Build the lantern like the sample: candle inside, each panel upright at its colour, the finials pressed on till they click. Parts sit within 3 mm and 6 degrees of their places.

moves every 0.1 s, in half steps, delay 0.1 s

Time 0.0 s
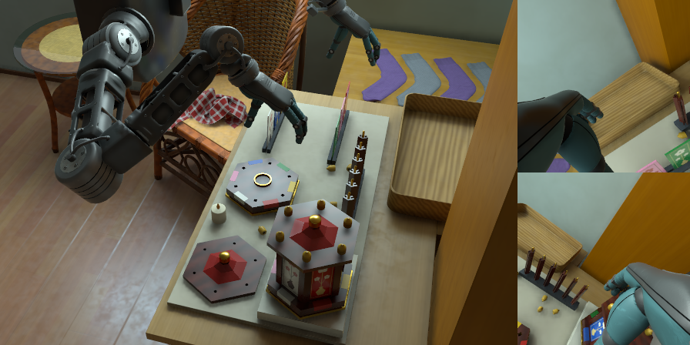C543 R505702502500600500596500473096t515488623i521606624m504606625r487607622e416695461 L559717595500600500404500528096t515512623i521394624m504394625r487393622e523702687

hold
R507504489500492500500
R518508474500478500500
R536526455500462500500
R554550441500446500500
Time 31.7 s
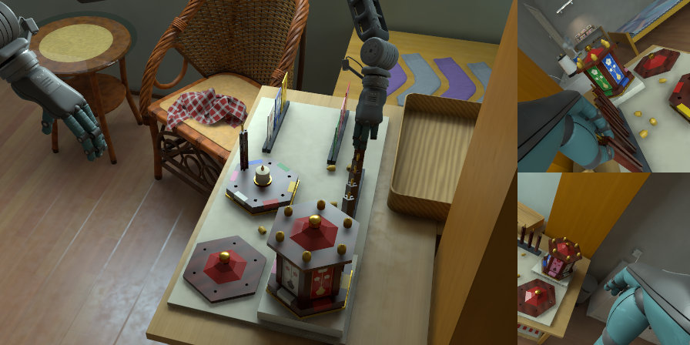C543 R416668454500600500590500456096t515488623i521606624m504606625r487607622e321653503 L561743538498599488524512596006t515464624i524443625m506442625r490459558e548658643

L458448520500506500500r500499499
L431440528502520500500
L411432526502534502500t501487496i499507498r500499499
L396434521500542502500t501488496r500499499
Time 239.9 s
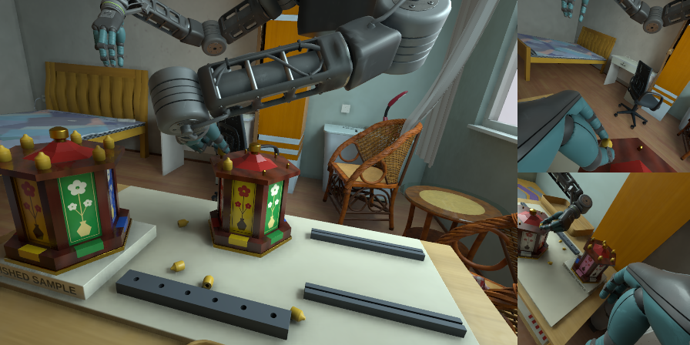C520 R397503457500600500511500401063t515508624i523586625m506586626r490540566e452474543 L481541393553563557572501431004t515466624i516438625m507455563r490457556e553483365

hold
L500500500
hold
Lt501489497i501511497
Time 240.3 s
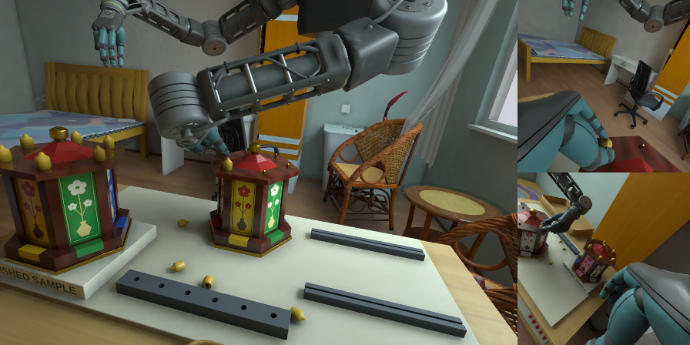C520 R397503457500600500511500401063t515508624i523586625m506586626r490540566e452474543 L481542393553563557572501431004t515466624i516438625m507455563r490457556e552483366

Lt501495499i501505499
L500502500t500501500i500499500
Lt500503500i500497500
Lt500504500i500496500
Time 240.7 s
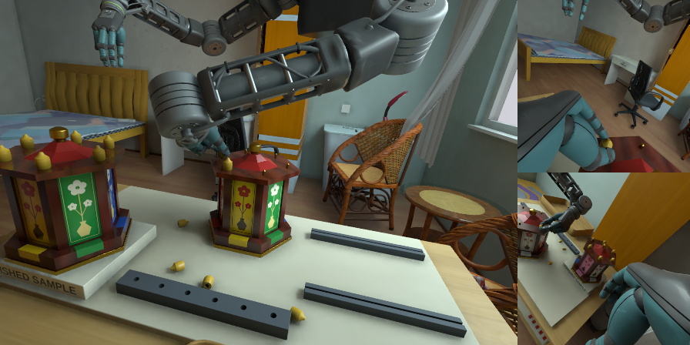C520 R397503457500600500511500401063t515508624i523586625m506586626r490540566e452474543 L481542393553563557572501431005t515467624i516437625m507455563r490457556e552483366

hold
L498498500t500504500m500501503r500501503
L493484493t500503500m500500506r500501505
L484466484m500500506r500501505
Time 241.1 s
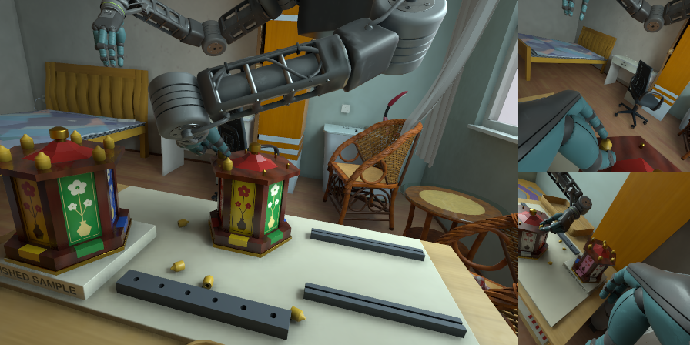C520 R397503457500600500511500401063t515508624i523586625m506586626r490540566e452474543 L481542393553563557572501431011t515471624i515434625m507456564r490457556e552483366

L484462482486500512500m499499504r500501506
L490470487470500528500t500501500m499499503r500501505
L505480493459500539500i499499500m500500502r500501504
L512484498452500544500m500500502e592486445
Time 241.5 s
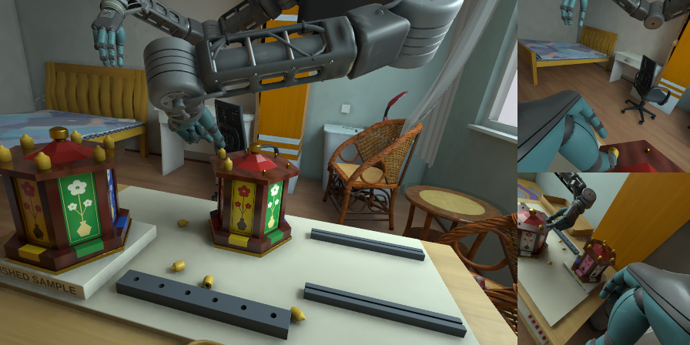C520 R397503457500600500511500401063t515508624i523586625m506586626r490540566e452474543 L478536390546574549572501431014t515473624i516433625m506455570r490459564e556481361

L524490503450500546500m500500502e599482450
L537498511449500548500e606482461
L540504517456500545500m500500502
L532506518467502534500
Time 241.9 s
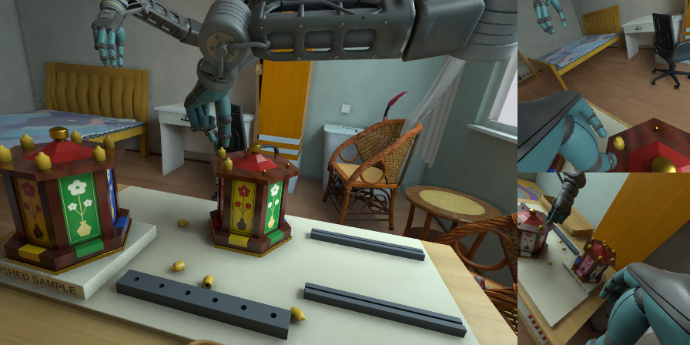C520 R397502457500600500511500401063t515508624i523586625m506586626r490540566e452474543 L481535388516597516573499431014t515473624i515432625m506456572r490460566e577477350

L517504510479502522500m500501501
L505502505
hold
hold
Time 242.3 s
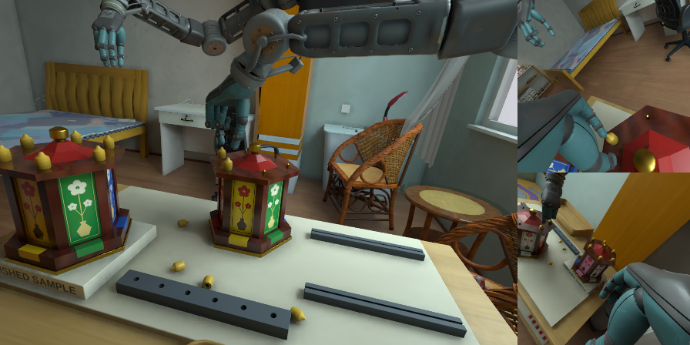C520 R397503457500600500511500401063t515508624i523586625m506586626r490540566e452474543 L485536390499600499572500431014t515473624i515432625m506456574r490460566e587476349

hold
L502502500
L502504500
L502506500
L500506500
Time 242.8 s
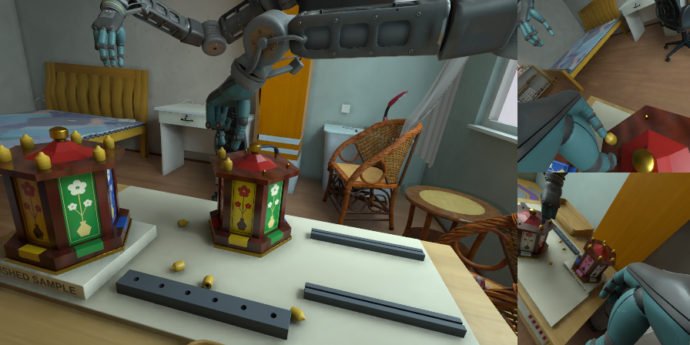C520 R397503457500600500511500401063t515508624i523586625m506586626r490540566e452474543 L486537390499600499572500431014t515473624i515432625m506457574r490460566e588476349

L502508500500500498500
L504512501
L506518501499500496500
L510524501
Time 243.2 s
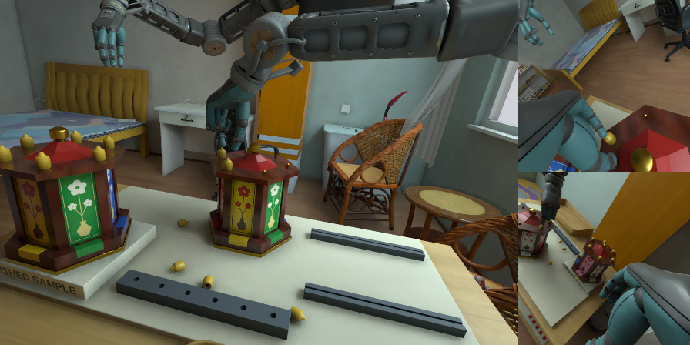C520 R397502457500600500511500401063t515508624i523586625m506586626r490540566e452474543 L485538390499600500572501431013t515473624i515433625m506457574r490460566e587477349

L512530502499500494500i500499501
L514534500i500497501
L516542498497500492500i500495502
L520546499495500491500
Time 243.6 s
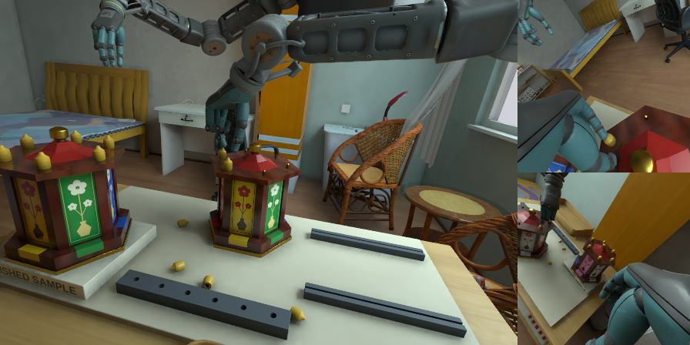C520 R397502457500600500511500401063t515508624i523586625m506586626r490540566e452473543 L485538391499600501572501431012t515473624i516437624m506457574r490460566e587477349

L522546499i499492503
Li499490504
Li498489504
Li498488504
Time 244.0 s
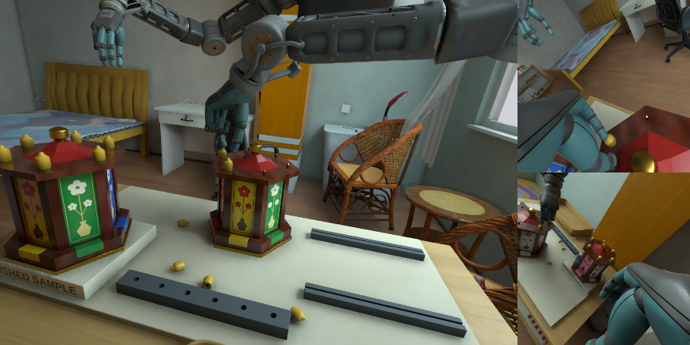C520 R397502457500600500511500401063t515508624i523586625m506586626r490540566e452474543 L485538391499600500572501431011t515473624i516438623m506457574r490460566e587477349

L520544499i498487504
L516532498497500494500i498486503
L510518497497500496500i499486503
L506504499496500498500i499487502
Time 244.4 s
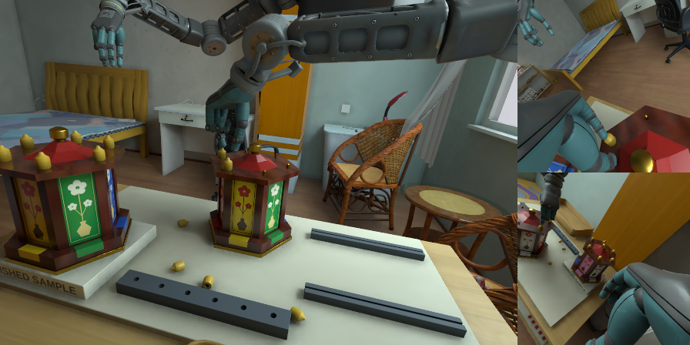C520 R397503457500600500511500401063t515508624i523586625m506586626r490540566e452474543 L485538390499600501572501431013t515473624i515434625m506457574r490460566e588477349

L500492500498500500500
L498486502
L494484501i500505499
L489492507i500509498
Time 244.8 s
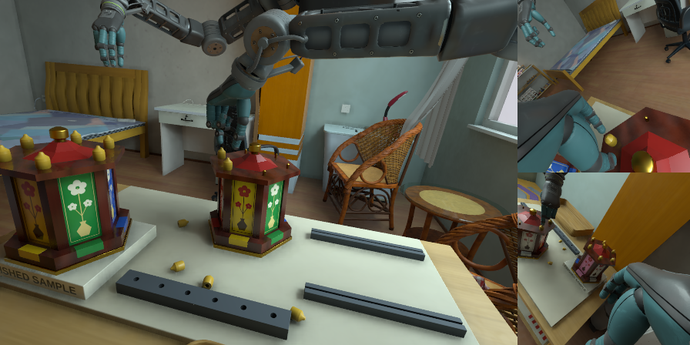C520 R397503457500600500511500401063t515508624i523586625m506586626r490540566e452474543 L486536391499600500572501431019t515473624i514423627m506457574r490460566e588477349

L482502516
L482510518i500505499
L486514512
L495520505
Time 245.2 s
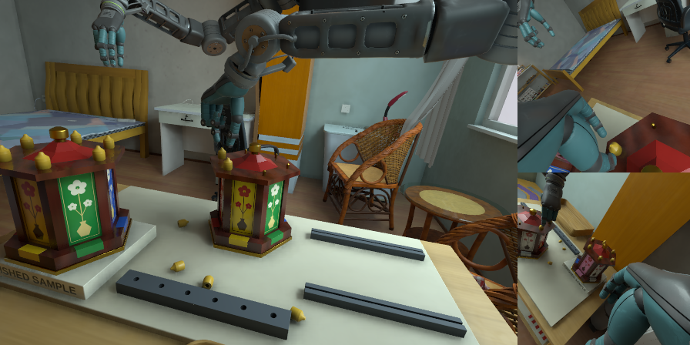C520 R397502457500600500511500401063t515508624i523586625m506586626r490540566e452474543 L482536393499600500572500431014t515474624i515432625m506457574r490460566e584478350

L500526502
L500524500
L500518500
hold
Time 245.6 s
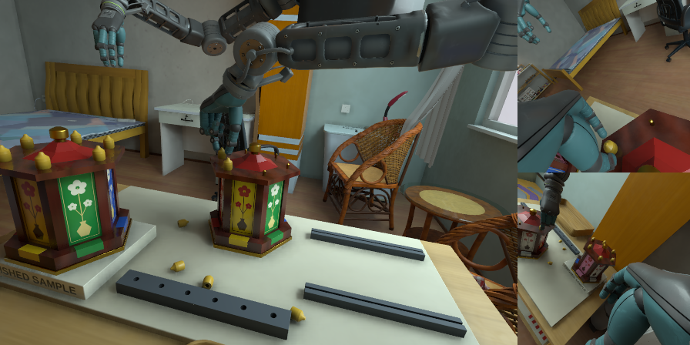C520 R397503457500600500511500401063t515508624i523586625m506586626r490540566e452474543 L482541394499600500572500431014t515474624i515433625m506457574r490460566e583480351

hold
hold
L500502500t500495500i500505500
L500504498
Li500505500
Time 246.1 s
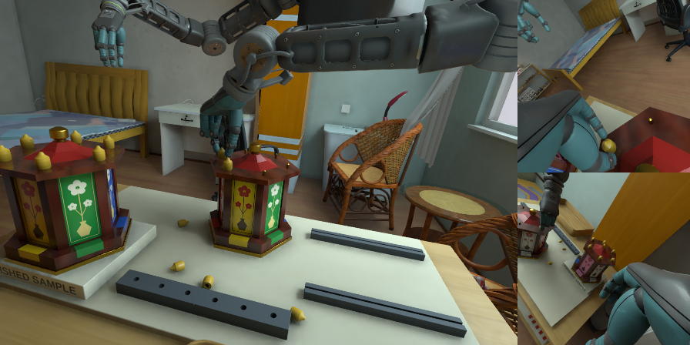C520 R397503457500600500511500401063t515508624i523586625m506586626r490540566e452474543 L482542394499600500572500431011t515471624i515435625m506457574r490460566e583480351

L500502500t500496500i500505500
Lt500496500i501505500
Lt500498500i500501500
Lt501495498i501506498
Lt501490497i502511496m500500497r500500497
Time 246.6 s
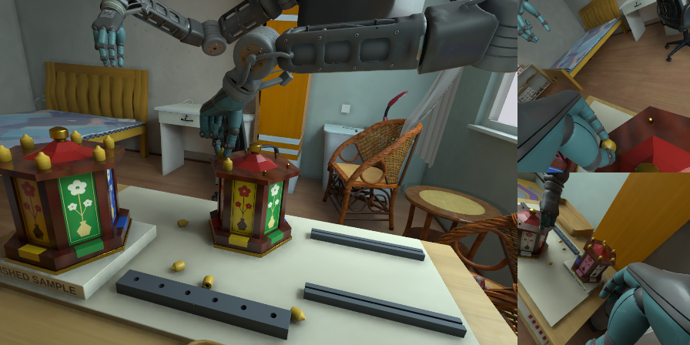C520 R397503457500600500511500401063t515508624i523586625m506586626r490540566e452474543 L482542394499600500572500431006t515468625i515438626m506457574r490460566e583480352

L500498500t502486495i503515494
L500496500i502514495m500500497r500500497
L500494500m500500497r500500497
L500494500t501486496m500500497
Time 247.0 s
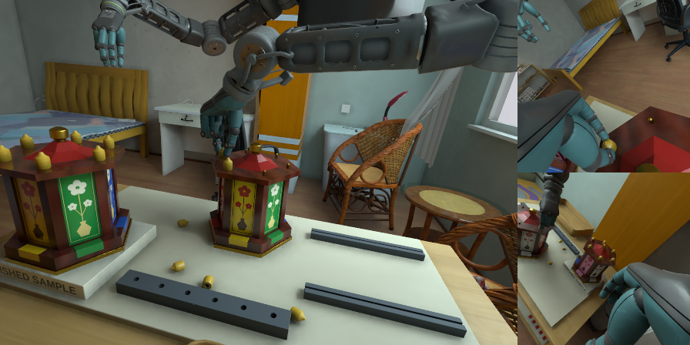C520 R397503457500600500511500401063t515508624i523586625m506586626r490540566e452474543 L482542394499600500572500431004t515467624i516440625m506456571r490459562e583480351

Lm500500497r500500497
hold
Lm500500497r500499497
hold
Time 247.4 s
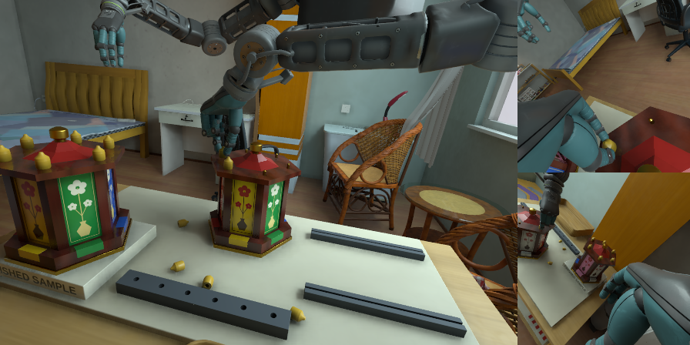C520 R397503457500600500511500401063t515508624i523586625m506586626r490540566e452474543 L482542394499600500572500431004t515467624i516440625m507456567r490459559e584480351

Lt501489497i501510497
L500502500t500496499i500503499m500500501r500501501
L500506500t500501500i500499500m500500502
L500506500t500503500i500497500
Lt500505500i500496500
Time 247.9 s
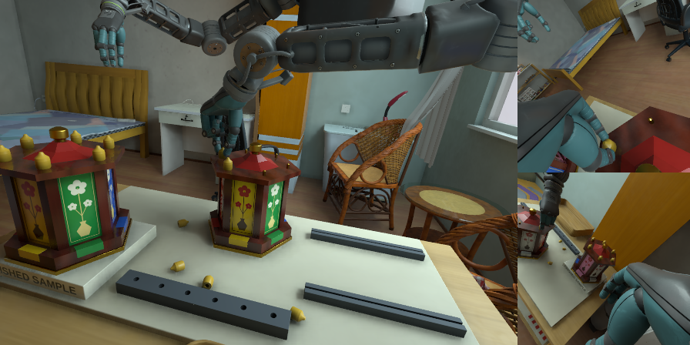C520 R397503457500600500511500401063t515508624i523586625m506586626r490540566e452474543 L482542394499600500572500431005t515468624i515439625m507456567r490459558e583480351

Lt500506500i499495500m500500502r500500504
L500498500t500504500m500500505r500500505
L500480500i500498500m500500505r500500505
L499460496m500501503r500500504
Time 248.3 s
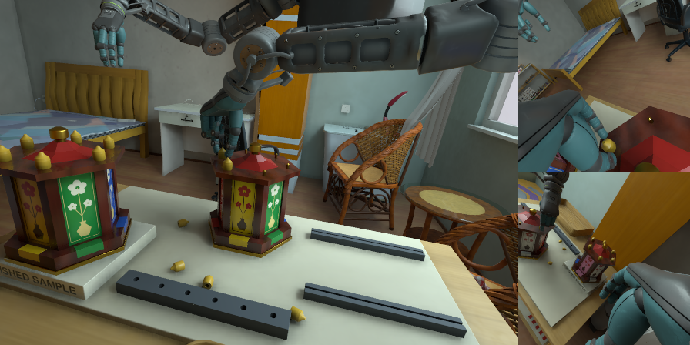C520 R397503457500600500511500401063t515508624i523586625m506586626r490540566e452474543 L482542394499600500572500431014t515474624i515433625m507456569r490460562e583480352

L495462479500496500500m499500502
L489474458500492500500e502480486
L489488426500478500500m500499502
L491500400500466500500
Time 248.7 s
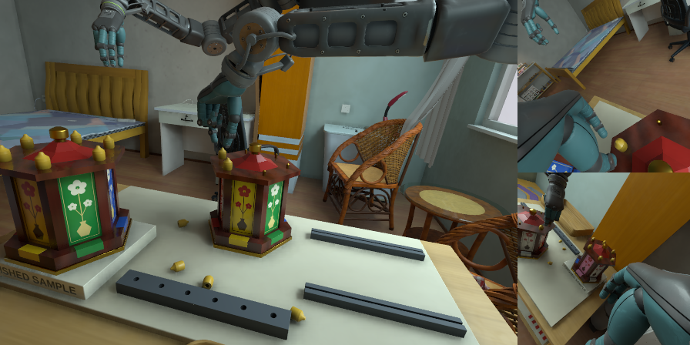C520 R397503457500600500511500401063t515508624i523586625m506586626r490540566e452474543 L481535389499600500574500433014t515474624i515433625m506457573r490460566e584477349

L498522391500460500500m500500501
L504540392500460500500
L509556398500462500500
L512570405500464500500
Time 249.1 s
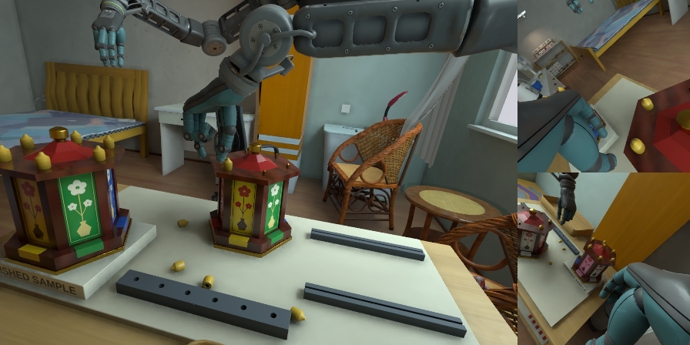C520 R397503457500600500511500401063t515508624i523586625m506586626r490540566e452474543 L480539367499600500590501456015t515474624i515433625m506456574r490460566e589475348

L515582417498466500500
L515590427498468500500
L516598442498472500500
L514598457498478502500
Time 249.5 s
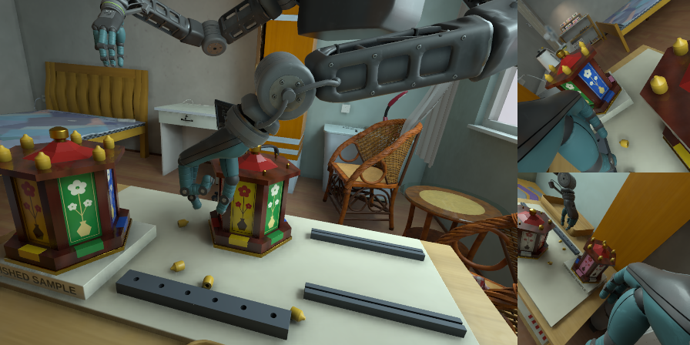C520 R397503457500600500511500401063t515508624i523586625m506586626r490540566e452474543 L482556348500600500598500481015t515474624i515433625m506457574r490460566e591479350

L509584475500484502500e481526520
L506562489500490500500
L501532494498494500500
hold
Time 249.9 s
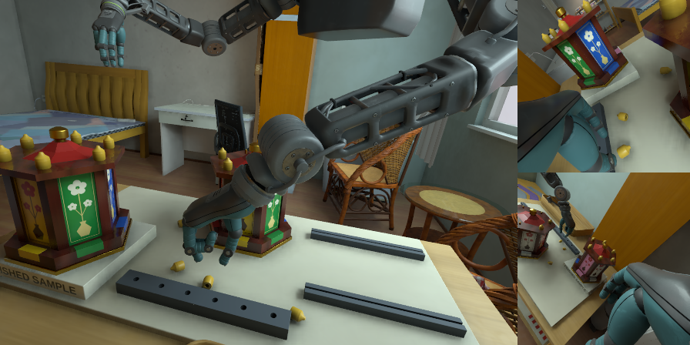C520 R397503457500600500511500401063t515508624i523586625m506586626r490540566e452474543 L484574341499600500600501494015t515474624i515433625m506457574r490460566e587485355

hold
hold
L495506509500502500500
L494514517500504500500
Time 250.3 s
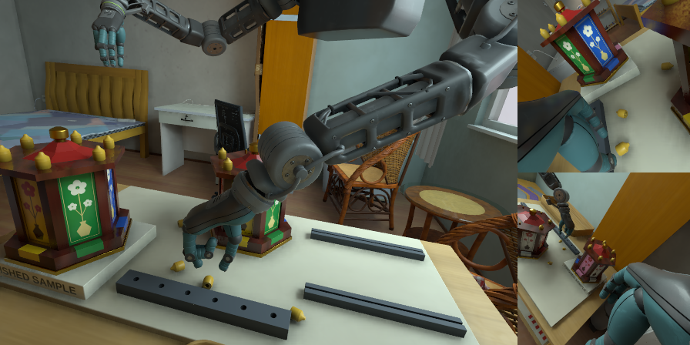C520 R397503457500600500511500401063t515508624i523586625m506586626r490540566e452474543 L484575341500600500600500495015t515474624i515433625m506457574r490460566e587485355

L496518516
L499518506
L500516500
L500518498
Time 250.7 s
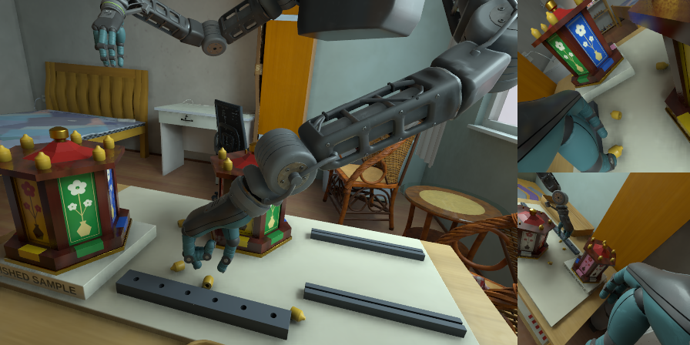C520 R397503457500600500511500401063t515508624i523586625m506586626r490540566e452474543 L484579344500600500600500493015t515474624i515433625m506457574r490460566e585487357

L500530500
L500538500
L500526502
hold
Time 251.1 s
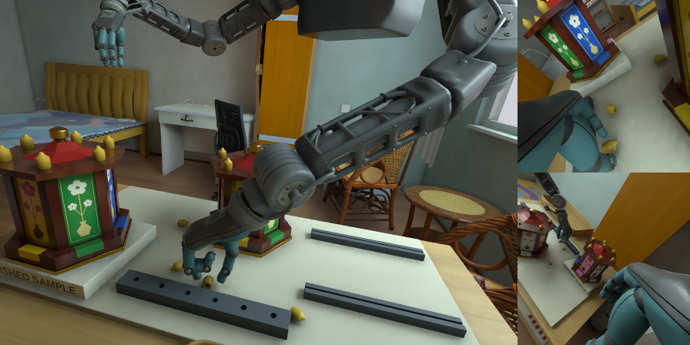C520 R397503457500600500511500401063t515508624i523586625m506586626r490540566e452474543 L484585344500600500600500493015t515474624i515433625m506457574r490460566e582490360

hold
hold
L500502500500494502500t501495500i500505500
L500502500500490502500
